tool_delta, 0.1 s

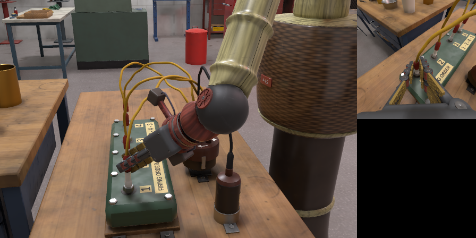R -106 371 637, -63 62 46, 58 0 81, 14. Base. Camera 512, 0 39 92, 100 0 0

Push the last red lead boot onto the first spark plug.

R485502512500498499486 B500500500
